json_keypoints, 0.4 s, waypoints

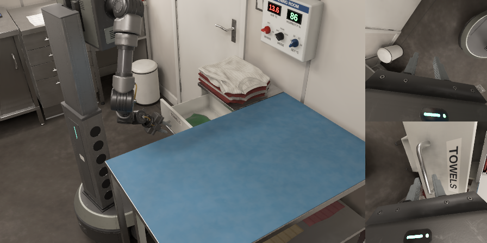R 217 -263 724, 75 -15 -65, 63 -13 76, 30. L 454 340 980, 26 0 -97, -91 -34 -24, 38. Base. Camera -814 -1602 1959, 53 62 -58, 74 -67 -4
{"right": {"points": [126.8, -245.3, 801.9, 200.6, -260.0, 705.0, 232.5, -266.4, 743.5]}, "left": {"points": [422.4, 340.7, 1096.0, 427.4, 330.3, 973.1, 480.1, 350.2, 987.3]}, "base": [0.0, 0.0, 0.000]}

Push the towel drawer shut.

{"right": {"points": [152.4, -249.4, 777.4, 226.0, -264.7, 680.6, 257.9, -271.4, 719.0]}, "left": {"points": [422.5, 341.0, 1095.8, 427.5, 330.5, 972.9, 480.2, 350.4, 987.1]}}
